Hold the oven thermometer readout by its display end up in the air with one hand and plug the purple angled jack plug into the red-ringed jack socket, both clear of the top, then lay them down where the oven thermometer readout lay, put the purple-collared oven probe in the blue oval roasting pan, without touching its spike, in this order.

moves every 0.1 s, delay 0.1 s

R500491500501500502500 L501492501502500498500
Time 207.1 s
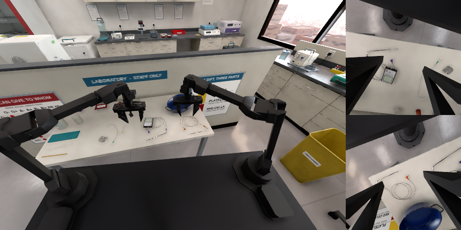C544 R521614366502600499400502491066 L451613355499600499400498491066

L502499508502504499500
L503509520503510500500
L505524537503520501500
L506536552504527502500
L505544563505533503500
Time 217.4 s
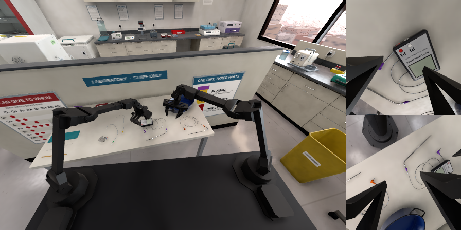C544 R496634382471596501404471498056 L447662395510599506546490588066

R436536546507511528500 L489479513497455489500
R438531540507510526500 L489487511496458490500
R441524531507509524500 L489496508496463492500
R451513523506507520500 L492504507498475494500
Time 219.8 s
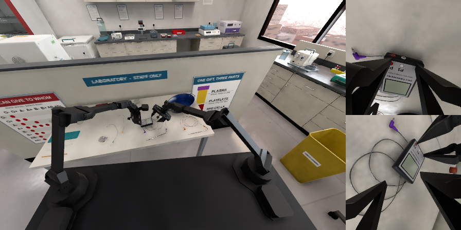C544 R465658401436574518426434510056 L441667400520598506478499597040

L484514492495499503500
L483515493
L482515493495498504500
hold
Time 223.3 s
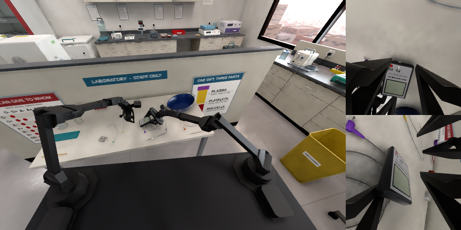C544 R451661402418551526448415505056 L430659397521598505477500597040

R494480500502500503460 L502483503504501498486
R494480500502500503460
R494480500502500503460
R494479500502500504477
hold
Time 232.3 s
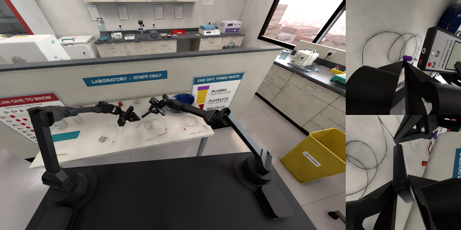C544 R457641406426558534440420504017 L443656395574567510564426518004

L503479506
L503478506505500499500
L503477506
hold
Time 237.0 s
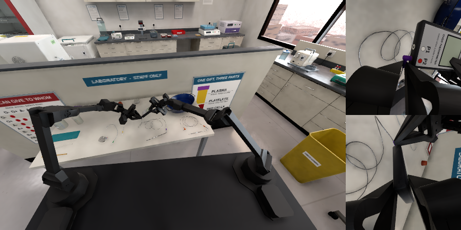C544 R458639406426558535440420504017 L446652396573567508566426513004

R491464496
L498491507
L498491507502498499510
R493465496
R494465497503500506500 L497490506
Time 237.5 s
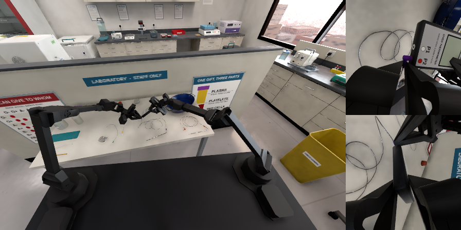C544 R458639406426558535440420503017 L446652396574567508566426513004

R495464498 L493483502503500499500
R497463499504500505500 L486476499
R497463500 L478471497
L475467498503499499500
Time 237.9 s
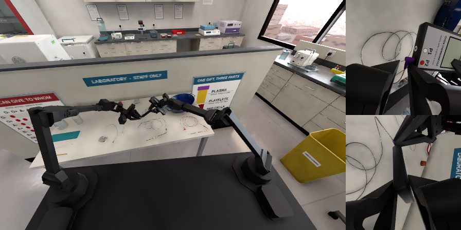C544 R458639406426557535440420503017 L445652396573568508566426513014

L481472500
L489478501
hold
hold
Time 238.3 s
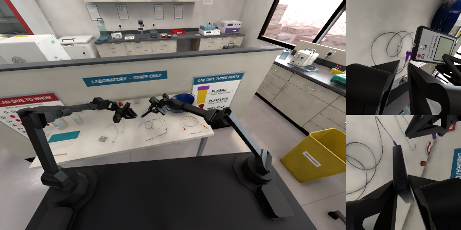C544 R458639406426557535440420503017 L438647395573568508566426514014

R494478498504498505500 L502484505507503502500
R491493494504495504500 L505484507512507506500
R487507488506492504500 L507486509517511512500
R484521484506490503500 L510488509521516516500
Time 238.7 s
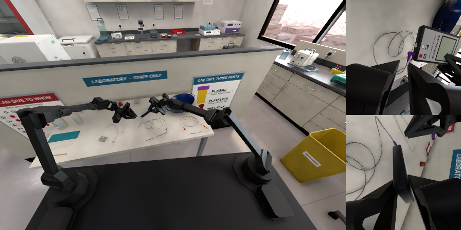C544 R457638406425556534440420500017 L438648395572569508568428511014

R482529481507490503500 L510492508522518519500
R481527482507491504500 L509495508523520519500
R485522486506494504500 L509500508522520519500
R490516492504497504500 L509502508520520519500
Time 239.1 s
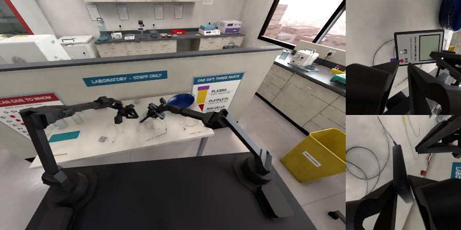C544 R453650401421554529441420488017 L440651396559580509581443486014

R494508496 L508501507517517516500
R496501499 L507499506514513512500
R496495500 L505496506510508507500
hold
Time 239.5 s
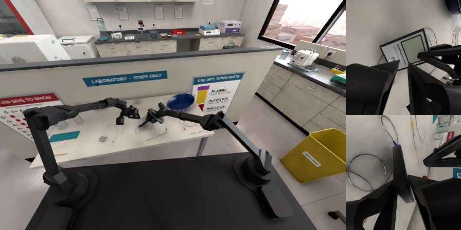C544 R451658399419552528443420484017 L441654396545588513585462462014

hold
hold
R497484504500501503535
R499484507497502503500 L504492504
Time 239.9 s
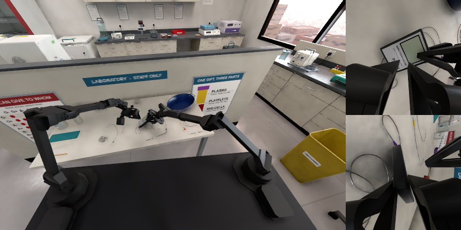C544 R451659399419552528443419485017 L441654397542589515585467459014

R501487509494502504500 L506496505502502499500
R502489511492503504500 L509502505
R504491511491504503500 L512509506502503499500
R505492510490504503500 L515513506502504499500
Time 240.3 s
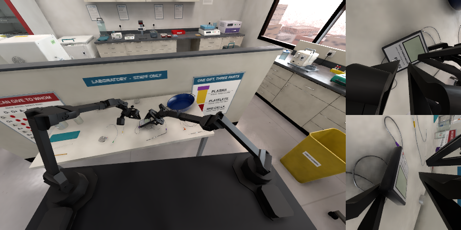C544 R452660399419553526443419491052 L441655397542589515585467458014

R503491508492503503500 L516516507502504499500
R500488507495502503500 L516518506501503499500
R499486507 L513515506
L511510506
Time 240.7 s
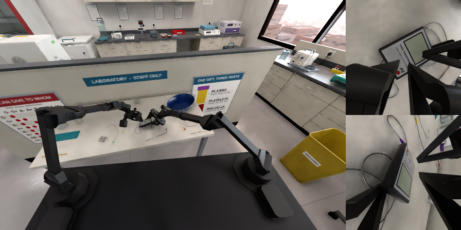C544 R454664400421557522442418502052 L444663397542590512583467456014

hold
L507498506
hold
hold
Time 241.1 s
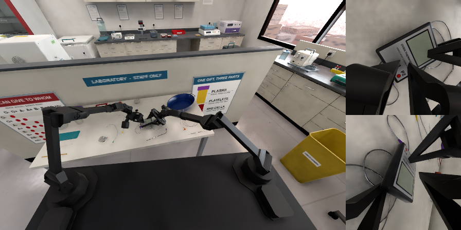C544 R455664401421557522442419503052 L446666398543590512583466456014

R501475500502500503500 L502498505
R508469498502500502500 L499499507502500500500
R517464494501500500500 L496500508501500500500
R521452492500499498500 L493500509
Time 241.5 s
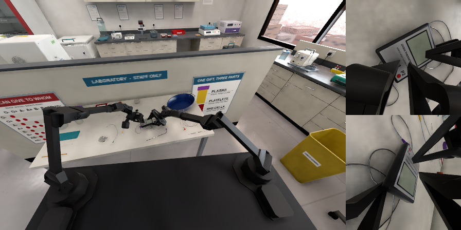C544 R456666401422558522441419503052 L446667398543589512583466455014

R516441493500499495500 L490501509
R509433494501499494500 L487502510
R505436497502499493500 L486502510501498501500
R502444499503499495500 L486503510
